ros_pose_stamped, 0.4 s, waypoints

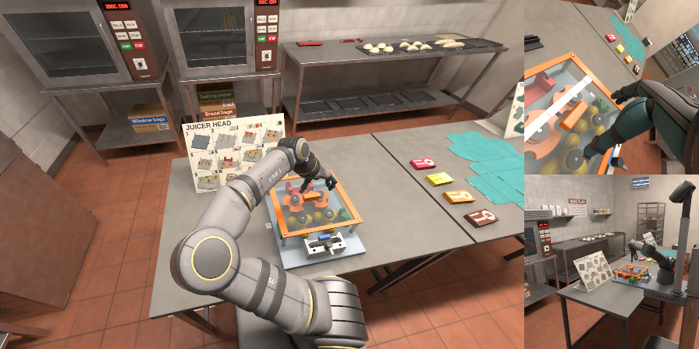R 390 -111 205, 0 1 -100, 1 -100 -1, 81, tips 13 -9 104, 18 87 105, 3 86 105. Base. Head -12 47. Camera 17 143 714, 67 -14 -73, -20 -98 0
pose: {position: {x: 0.3895, y: -0.1113, z: 0.2047}, orientation: {x: -1.000, y: -0.006, z: 0.002, w: 0.003}}
gripper: {position: 0.0806}
thumb: {thumb_x: 0.0127, thumb_y: -0.0088, thumb_z: 0.1038}
index: {index_x: 0.0177, index_y: 0.0865, index_z: 0.1051}
middle: {middle_x: 0.0032, middle_y: 0.0859, middle_z: 0.1054}
base: {forward: 0.0000, left: 0.0000, turn_left: 0.000}
head: {pan: -0.202, tilt: 0.819}

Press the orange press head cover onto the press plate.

pose: {position: {x: 0.3790, y: -0.1089, z: 0.2175}, orientation: {x: -1.000, y: -0.005, z: 0.003, w: 0.001}}
thumb: {thumb_x: 0.0128, thumb_y: -0.0082, thumb_z: 0.1043}
index: {index_x: 0.0173, index_y: 0.0889, index_z: 0.1046}
middle: {middle_x: 0.0033, middle_y: 0.0863, middle_z: 0.1053}
base: {forward: 0.0005, left: 0.0002, turn_left: 0.000}
